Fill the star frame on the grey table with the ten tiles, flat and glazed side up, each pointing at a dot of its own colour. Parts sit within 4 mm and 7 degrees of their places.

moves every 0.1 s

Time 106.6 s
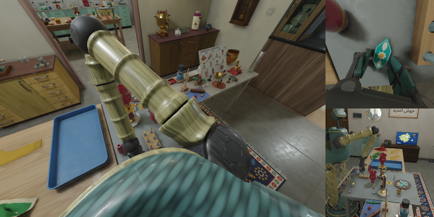C550 R460697307500600500599500514055e443532355 E452549

hold
R500501499500500500478
hold
hold
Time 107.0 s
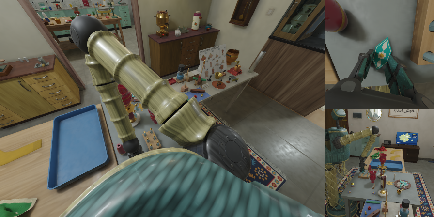C550 R460697307500600500599500514040e443532355 E452549

hold
hold
hold
R500501500500500500490
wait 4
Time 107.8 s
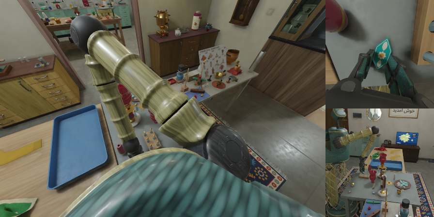C550 R460697307500600500599500514040e443532355 E452549

R499495501
R498488504
R497480511500499500500
R495475518
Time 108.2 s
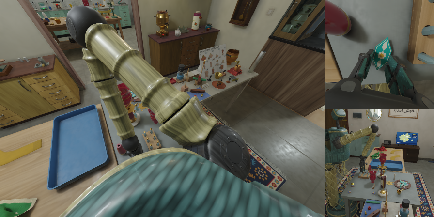C550 R460692309500600500599500515040e445525353 E452549

R496469527500498500500
R497465534500498500500
R500465538500498500500
R503467540500498500500
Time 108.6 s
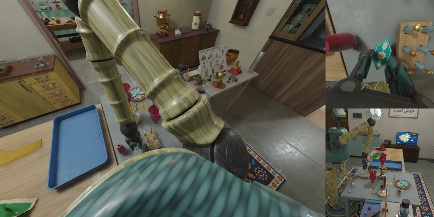C550 R458677323500600499598500517040e455503347 E452549

R505469542501497500500
R506470544501497499500
R507472544501497499500
R508474545
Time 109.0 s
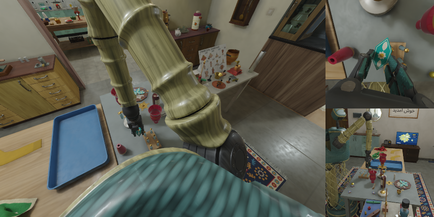C550 R461664342500600500598500522040e467487341 E452549

R510475546500497500500
R510477548500497500500
R510479548501497499500
R509480548501497499500
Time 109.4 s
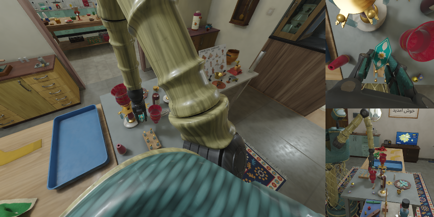C550 R465653362500600499597501526040e476479339 E452549

R507481548501497500500
R507482550501497500500
R507484550501496500500
R505486551500497500500
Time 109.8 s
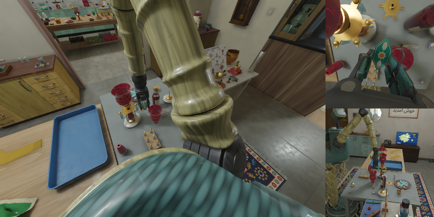C550 R469644384499600500595501531040e483477341 E452549

R503488551500497499500
R501489552501497499500
R498492552501497500500
R495495553501496500500
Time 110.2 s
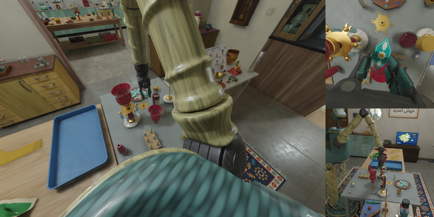C550 R470639407500600499594500535040e487480348 E452549

R492499552501496500500
R488502551501497500500e495519519
R484507549501497500500e492524521
R480512547501497500500e491528523
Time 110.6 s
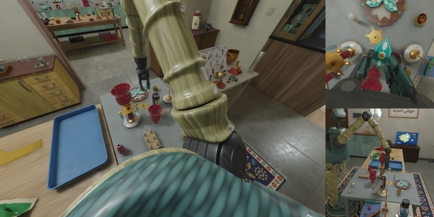C550 R465640429500600499592500540040e485490358 E452549

R477518544501497501500e489532524
R475523541501497501500e488535524
R473529536501497501500
R472534531
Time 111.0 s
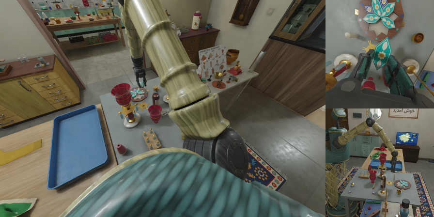C550 R455649448500600499590500544040e479506369 E452549

R473539525501498500500
R474543521501497500500
R478547516501497501500
R481549512501498501500
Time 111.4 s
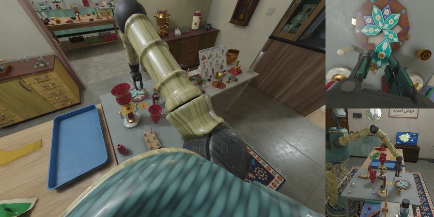C550 R444666458501600499588500548040e473527377 E452549

R487548508501498501500
R490544503
R494535500
R497526499
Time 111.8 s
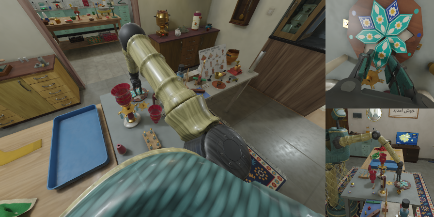C550 R440685461500600499587500549040e470543382 E452549

R499517499
R500510498
R500504499500499500500
hold
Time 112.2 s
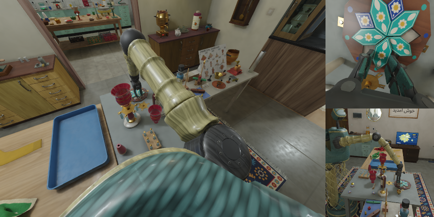C550 R439690461500600500587500550040e470547383 E452549

hold
R500501499
R500503499
R500504498
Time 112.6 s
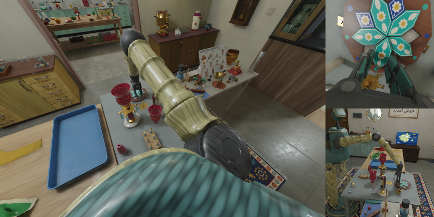C550 R439690461500600500587500550040e470548383 E452549

R500505498
R500505499501499500500
R500505500
R499505500500500500500
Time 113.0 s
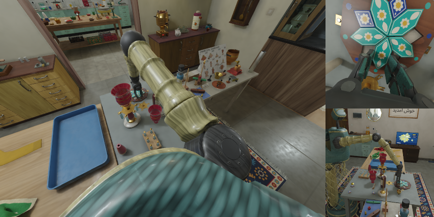C550 R439692461500600500586500551040e469549383 E452549

R499505500
R500506500
R501506499
R500505499
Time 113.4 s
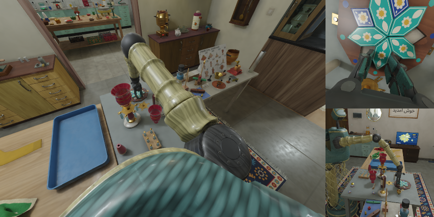C550 R439695461500600500586500550040e469551384 E452549

hold
hold
R500500499
hold
hold
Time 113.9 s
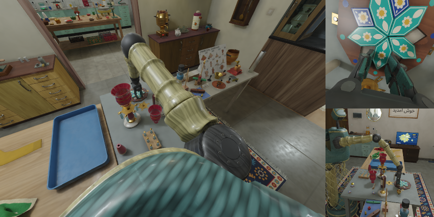C550 R439695461500600500586500550040e469551384 E452549

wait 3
R500501500500500500510
R500501500500500500507
hold
hold
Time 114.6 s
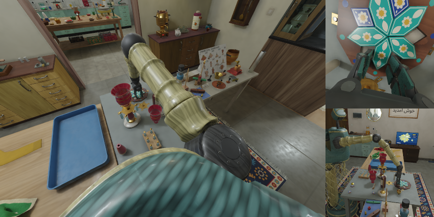C550 R439695461500600500586500550047e469551384 E452549

R499500499
hold
hold
hold
R500494500
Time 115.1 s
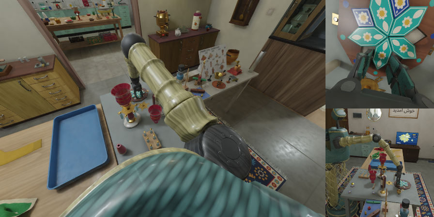C550 R439695461500600500586500550047e469551384 E452549

R501485499
R502474499500499500500
R503465498500498500500
R506455498500497500500
